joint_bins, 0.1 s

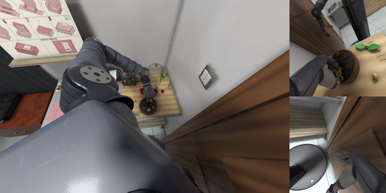R joints -46 6 -9 126 0 -68 3, 153 -163 808, -43 0 -90, 89 15 -43, 96, tips 15 -12 123, 21 106 124, 4 106 125, -13 107 122, -28 104 102. L joints 50 69 -94 94 118 -50 -106, 338 317 856, 1 0 -100, 28 96 0, 15, tips 15 -31 125, 24 -61 126, 6 -61 125, -10 -43 56, -22 -42 51. Torso joints 843. Base. Head 51 60. Camera 92 52 1537, 31 38 -87, 77 -63 0

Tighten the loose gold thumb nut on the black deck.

128 128 128 128 128 128 128 255 128 128 128 128 128 128 128 128 128 128 128 128 128 128 128 138 117 120 122 119 107 105 1 128 128 128 128 128 128 128 128 128 128 128 128 128 128 128 128 128 128 128 128 128
